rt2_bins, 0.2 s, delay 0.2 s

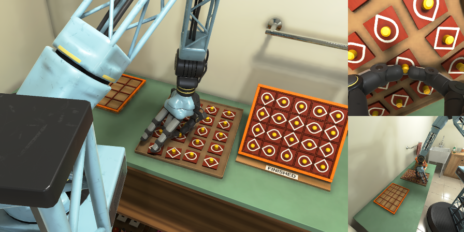R 517 -222 20, -5 6 -100, -65 76 8, 6, tips 0 -17 159, 30 125 157, 0 13 161, -30 125 157. Camera -282 -245 772, 76 4 -64, 9 -100 4

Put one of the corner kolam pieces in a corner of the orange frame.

0 128 128 133 128 128 128 255 128 129 128 128 124 131 128 127 128 128 125 130
